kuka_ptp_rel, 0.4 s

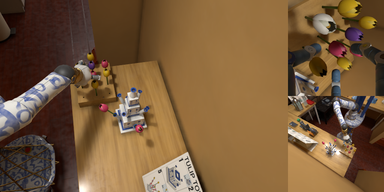R joints 44 67 72 109 -68 29 19, 574 177 948, 29 54 -79, 72 42 55, 60, tips 0 -38 147, 33 19 147, -33 19 147. Torso joints 584. Base. Camera 619 -452 1794, 19 48 -86, 97 -22 9

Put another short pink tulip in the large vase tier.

PTP_REL {A1 -4.31, A2 0.41, A3 -3.94, A4 -2.10, A5 -2.95, A6 -3.30, A7 3.07}
GRIP(46.4)
SET_thumb({thumb_x 0.0, thumb_y 8.7, thumb_z 0.0})
SET_index({index_x -6.7, index_y -3.6, index_z 0.1})
SET_middle({middle_x 6.6, middle_y -3.8, middle_z 0.0})
